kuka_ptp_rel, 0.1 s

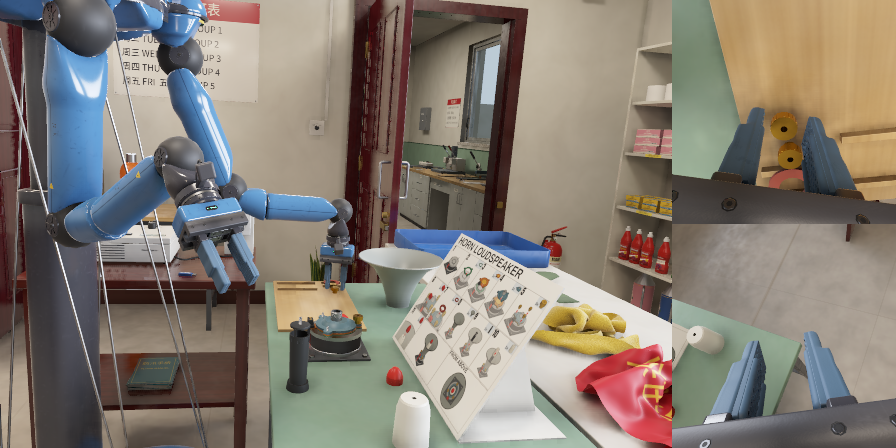R joints 25 -12 135 -10 -78 -160, 431 -421 276, 57 -45 -69, -69 -71 -11, 35. L joints 20 15 72 0 -87 68, 497 366 33, 0 0 -100, -100 5 0, 35. Torso joints 747. Base. Camera 641 -1115 493, -10 98 -18, 99 11 5

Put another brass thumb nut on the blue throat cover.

R: PTP_REL {A1 -0.04, A2 0.04, A3 -0.05, A4 -0.04, A5 -0.01, A6 0.03}
L: PTP_REL {A1 -0.01, A2 0.08, A3 -0.18, A4 0.00, A5 0.09, A6 0.01}
